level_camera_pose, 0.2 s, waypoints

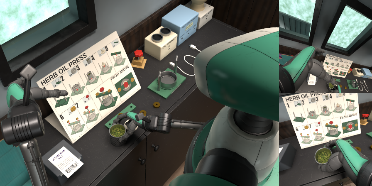R -81 1089 756, -67 71 -23, -32 0 95, 61, tips 16 9 124, 24 86 126, 6 86 125, -10 40 63, -21 39 57. L -242 606 555, 36 55 75, 92 -6 -39, 96, tips 15 12 123, 21 -106 124, 4 -106 125, -13 -107 122, -28 -104 102. Base. Camera 1150, 0 75 66, 100 0 0
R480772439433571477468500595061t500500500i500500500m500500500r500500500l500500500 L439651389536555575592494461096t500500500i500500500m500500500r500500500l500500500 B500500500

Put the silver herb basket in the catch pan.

R480772439433571477468500595046t501527496i499487499m500486498r500500498l500500498 L440651389
